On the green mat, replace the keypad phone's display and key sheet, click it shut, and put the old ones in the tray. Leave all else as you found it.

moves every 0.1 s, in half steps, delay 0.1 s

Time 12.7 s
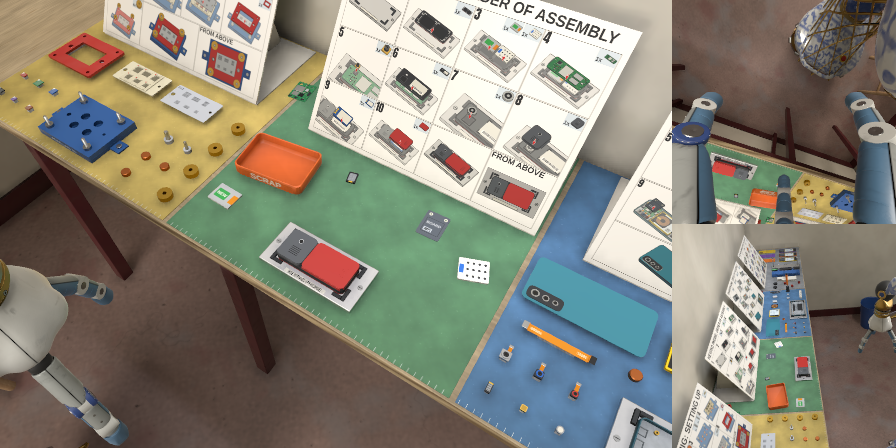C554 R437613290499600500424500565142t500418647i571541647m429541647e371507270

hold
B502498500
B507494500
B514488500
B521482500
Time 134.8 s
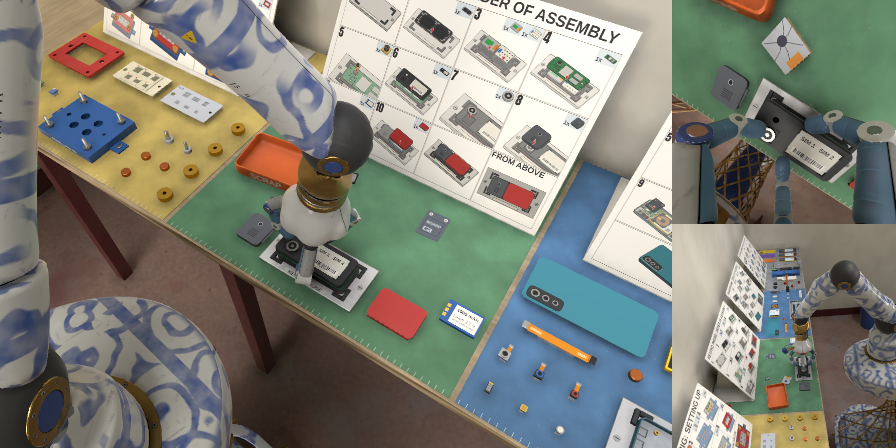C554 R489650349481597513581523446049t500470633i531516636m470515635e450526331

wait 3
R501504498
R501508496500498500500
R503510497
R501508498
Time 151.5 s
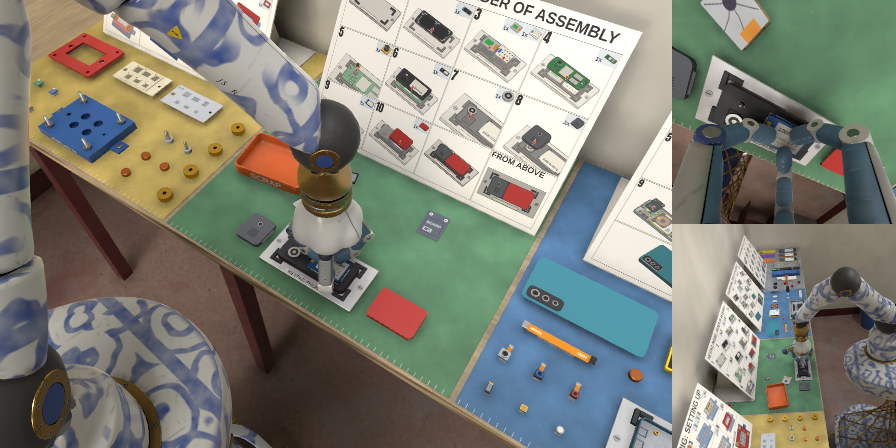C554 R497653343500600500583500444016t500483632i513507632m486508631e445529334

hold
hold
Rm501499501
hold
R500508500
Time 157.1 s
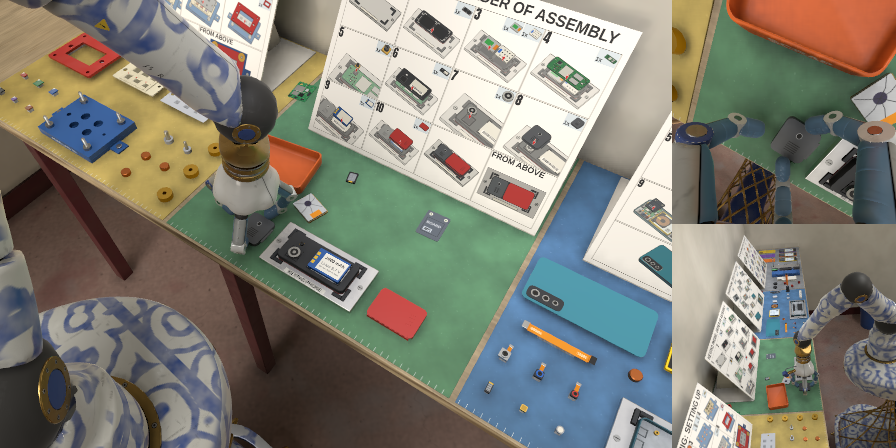C554 R466656364485598510580518443050t500469634i530516635m470516635e433529335

R500492500
R503484499
R506474496
R511466493
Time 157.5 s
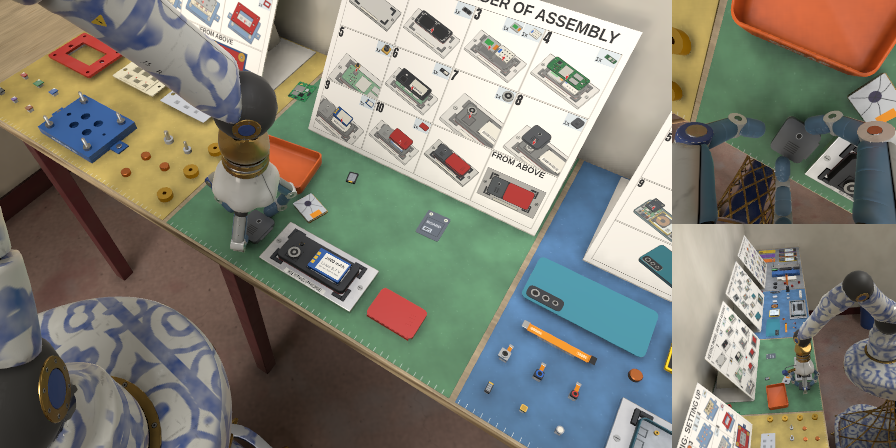C554 R466653364485598510580518443050t500469634i530516635m470516635e432527333

R522468485
R536478475500498500500
R549486468
R557490465500498500500
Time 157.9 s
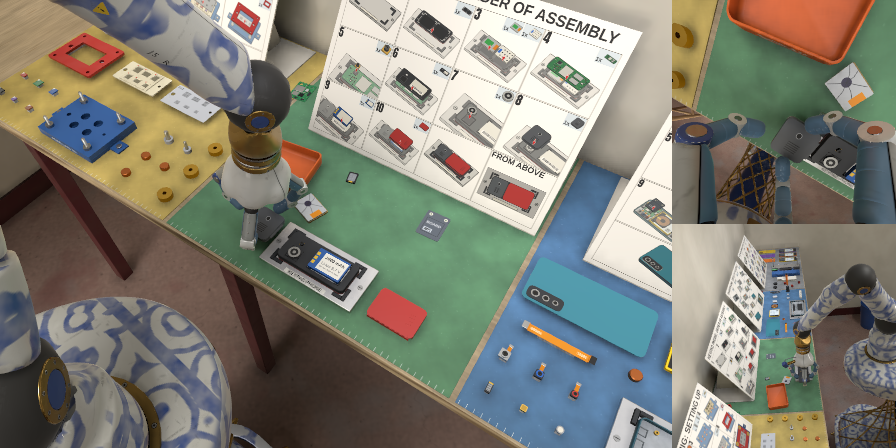C554 R473648359485598510581518444050t500469634i530516635m470516635e436524329

R552496467500498500500
R542500472498498499500
R525506483498498499500
R511510493
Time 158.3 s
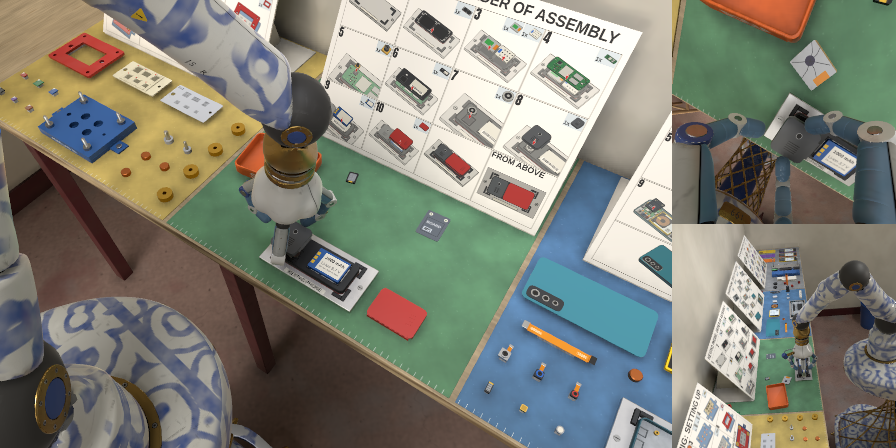C554 R482647354485598510582518445050t500469634i530516635m470516635e441524329

hold
R503502499
hold
hold
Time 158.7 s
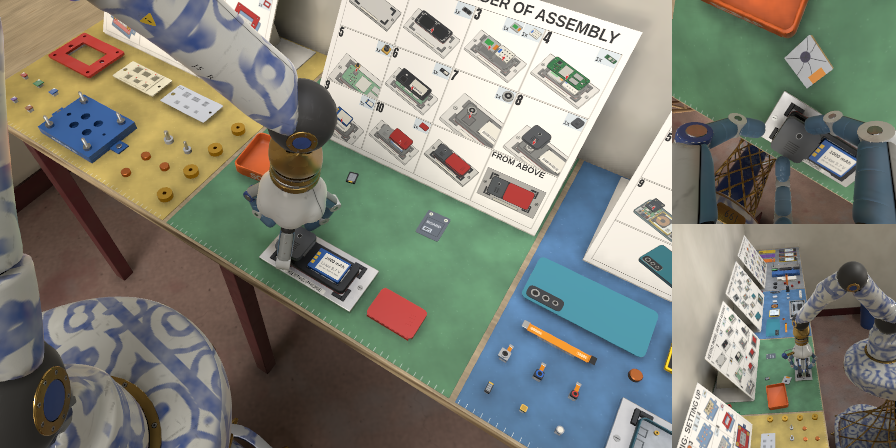C554 R482649353485598510582518445050t500469634i530516635m470516635e442525330

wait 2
R500500500
R500506500
R501510498e500510511
R503512499
R500510500
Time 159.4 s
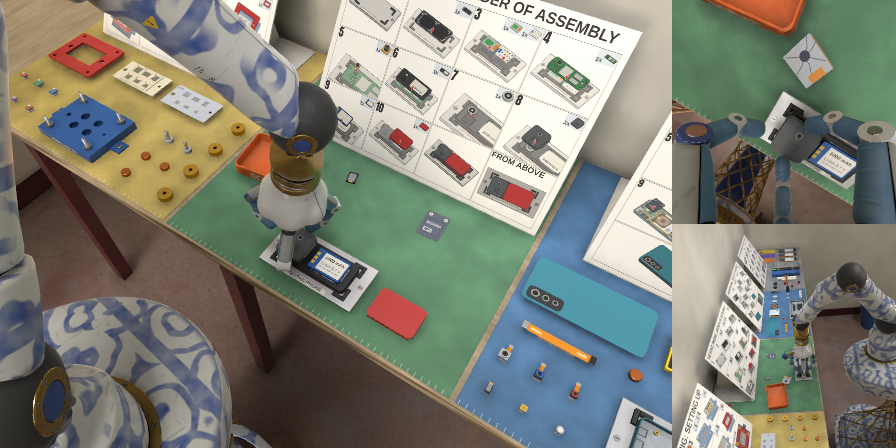C554 R483650353485598510582518445050t500469634i530516635m470516635e443525331

R501506498
hold
Rt500499501i497500500m503500500
R500498500t500497502i500502502m500502502
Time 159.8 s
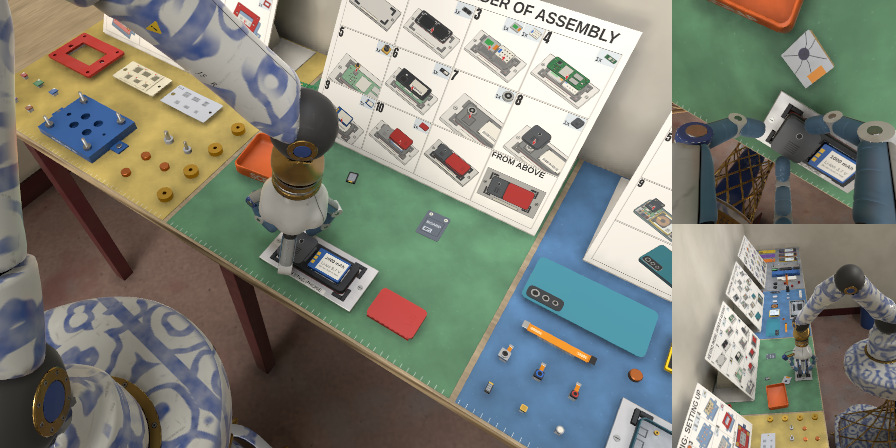C554 R483651353485598510582518445050t500469634i530516635m470516635e443526332

R500496500t500495504i501503503m499503503
R500496500i502503503m498503503
hold
hold
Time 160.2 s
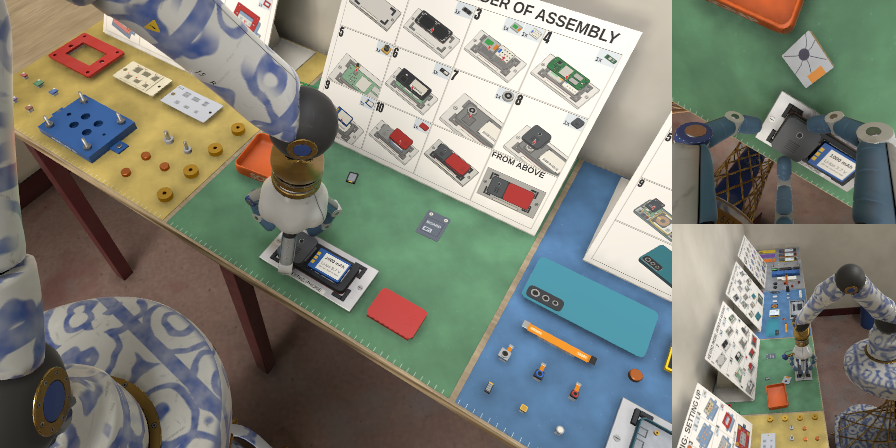C554 R483651353485598510582518445057t500464638i532519639m468519639e443526332

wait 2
R500492500
R500486500t500501499i498498497m502498497
R503488499497500497500t500509495i493496494m507496494
R505494498494500492500t500512495i490494494m510494494
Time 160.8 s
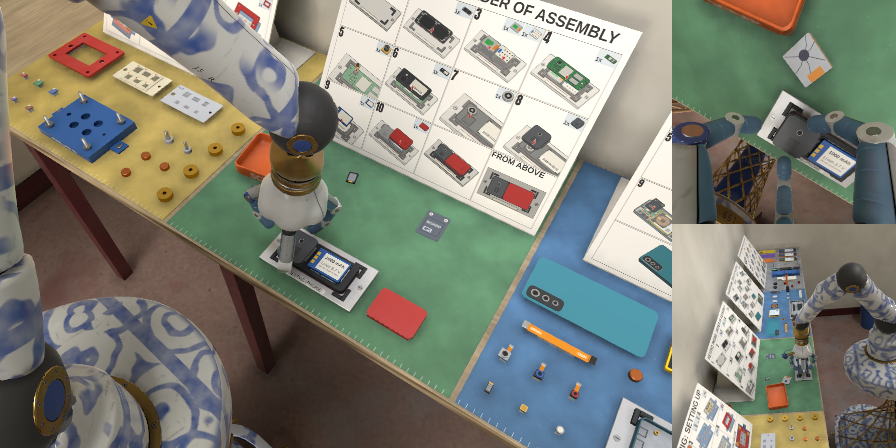C554 R483649353485598509582517445055t500465637i531518637m469518637e442525331

R508500496493500489500i490495496m510494496
R508502496493500489500t500504499i492495499m508495499
R506502496493500489500i495497500m505497500
R506504496495500490500t500501500i496497500m504498500
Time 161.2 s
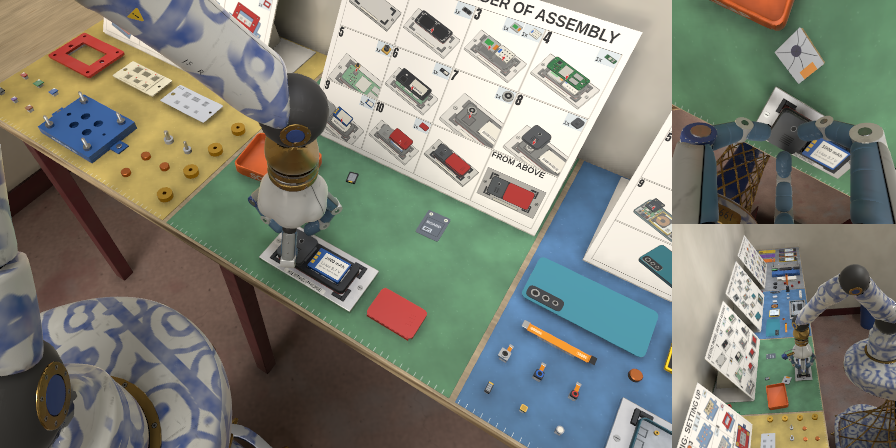C554 R485649352493600504583508444030t500476633i520511633m480511633e438526332

R506504496495500490500t500503500i497498500m503498500
R506506496494500492500t500503499i499499499m501499499
R503510497496500494500t500503498i498499498m502499498
R503514499t500501500i499500500m501500500
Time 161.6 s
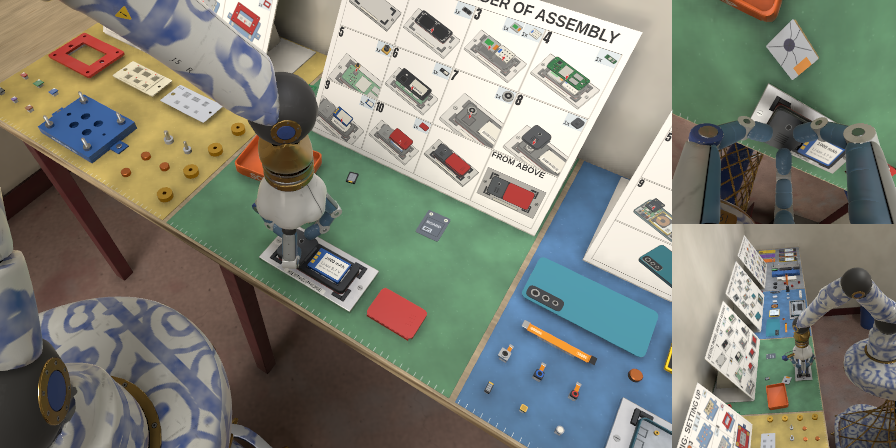C554 R486650351499600501583501444025t500478633i517510632m483510632e435527333

R500514500t500501499i497499499m503499499
R500514500
R501514498t500501500i500500501m500500501
R500514500t500502500i499499500m501499500
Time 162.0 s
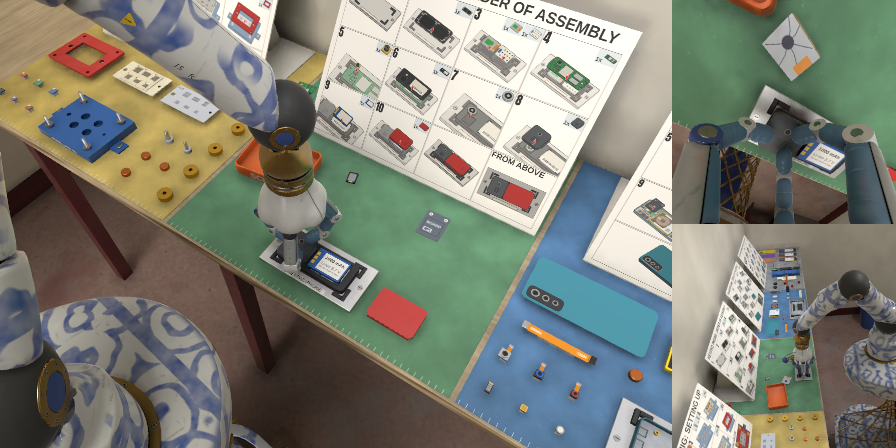C554 R486653351500600500583501444021t500479631i515509631m485509631e436528335

R500514500
Rt500501501
hold
R498512499498500499500
hold
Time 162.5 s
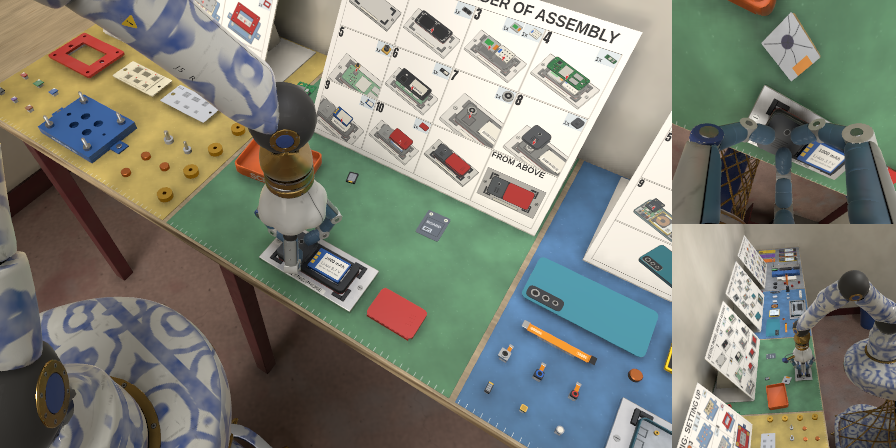C554 R486653351500600500583500444019t500481630i515508630m485508630e436529335

hold
R500502500500500500500
R501492498
R509478493t500496503i504502503m496502503
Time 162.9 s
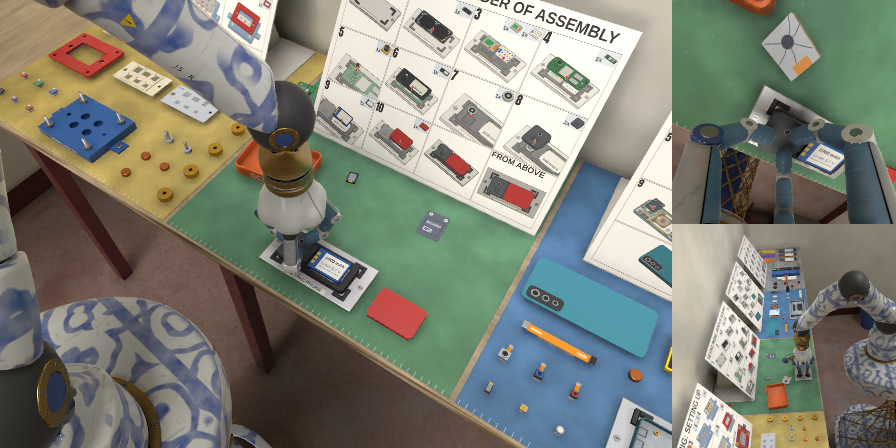C554 R486653351500600500583500444019t500481631i515508631m486508631e436528334

R520468484501500503500t500489505i511507505m489507505
R540474472504500506500t500485505i516510507m484510507
R558484461506500508500t500486505i514509505m486508505
R572492451505500510500i509505503m491505503e569502497
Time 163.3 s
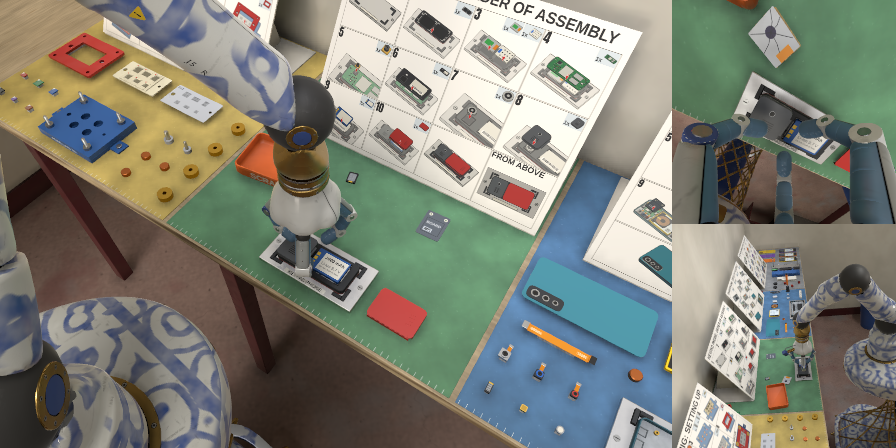C554 R492648347497600502583503444044t500469636i526515637m474515637e439525331

R581494446507500511500e577510499
R581494444507502511500e580512494
R578494447507502511500
R565500455506500508500
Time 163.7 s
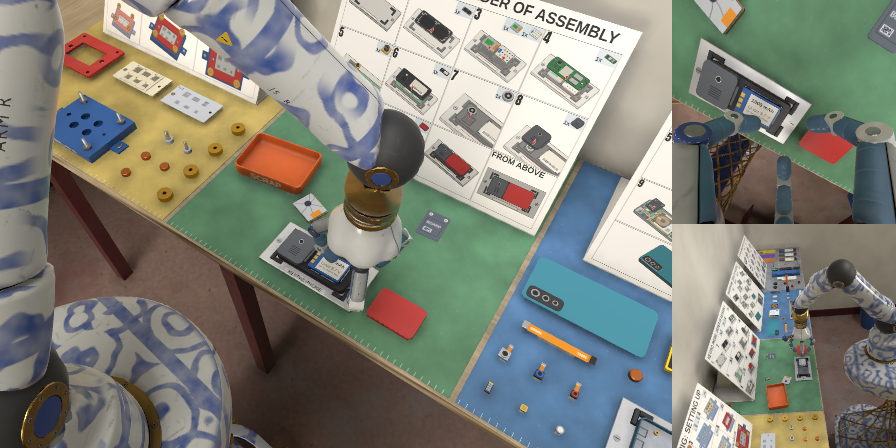C554 R510646334488599508582514444057t500463639i532518638m469518638e459527329

R548510466504500506500
R528516480
R512516491
R503510499500500500500
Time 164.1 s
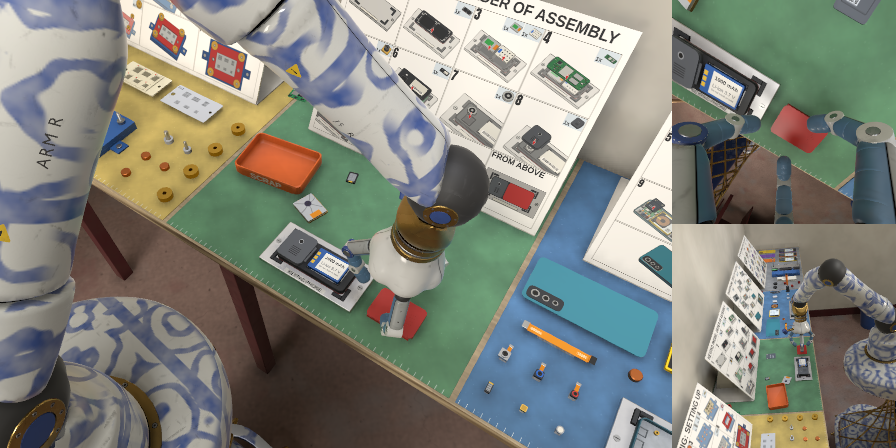C554 R517648329485598510581518444057t500463639i532518638m469518638e467530329

R500504500
hold
hold
R500506500
R498514499500498500500
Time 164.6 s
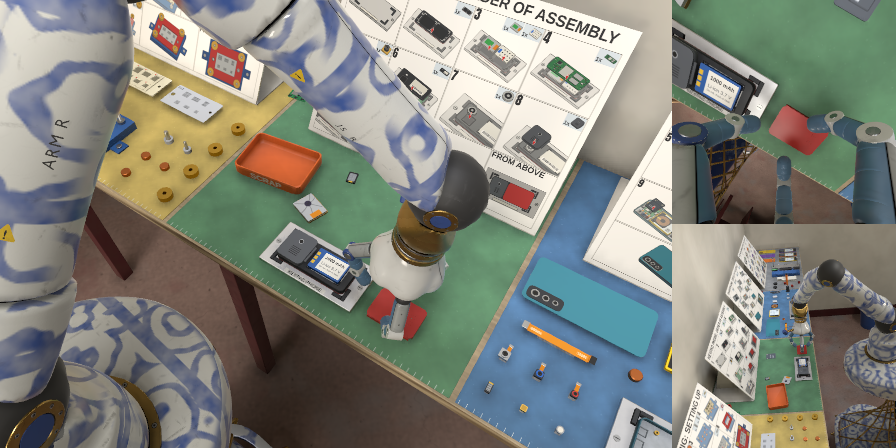C554 R517649329485598510581518444057t500463639i532518638m469518638e468531329

R498522499
R498524499
R500520500
R500516500t500502498i498499497m502499497
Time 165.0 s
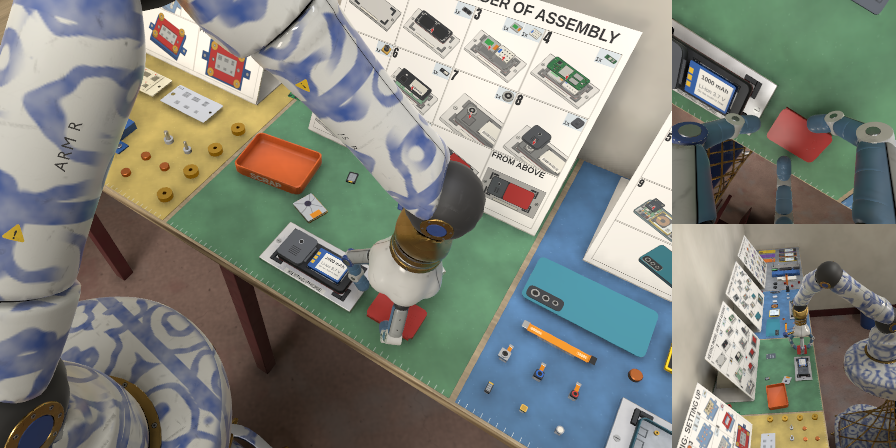C554 R516653329485598510582518445057t500463639i532518638m469518638e470533330

R500510500t500505494i496498494m504498494
R500504500
Ri500501500m500501500
R500500500i500501502m500501502
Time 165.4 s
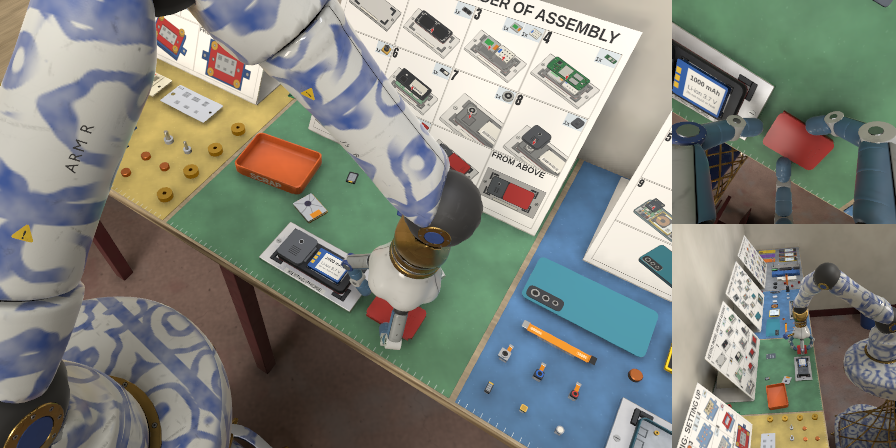C554 R517656329485598510582518445052t500468633i531517634m470517634e471534331

Rt500501500
Rt500502500
Rt500503500
hold
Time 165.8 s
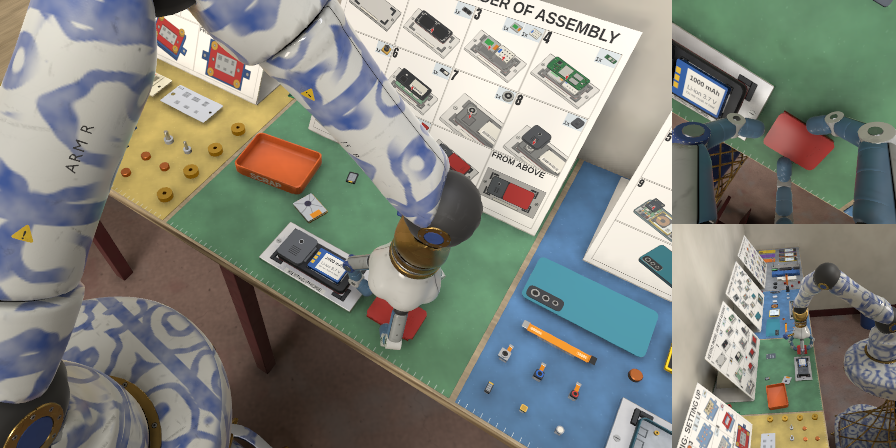C554 R517656329485598510582518445052t500469633i531518636m469518636e471534331

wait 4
Rt500497502i499499500m501499500
Rt500498501i496498499m504498499
Rt500498501
hold
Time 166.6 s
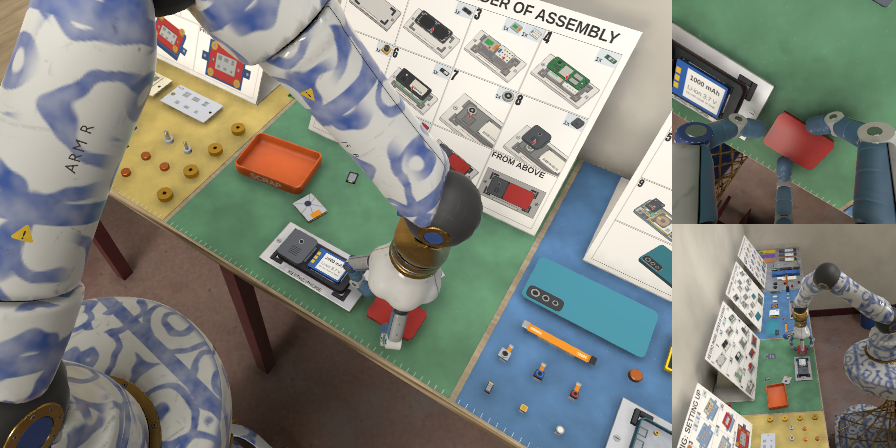C554 R517656329485598510582518445051t500469634i530517636m470517636e471534331

hold
hold
R500492500
R497480501
R492468506
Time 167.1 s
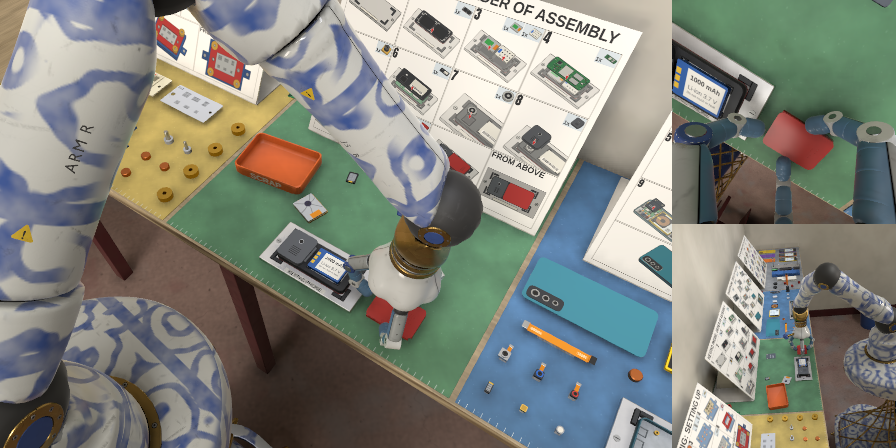C554 R517655329485598510582518445051t500469634i530516636m470517636e471534331

R481462512
R464470525e454478499
R446480538e446480504
R432486548
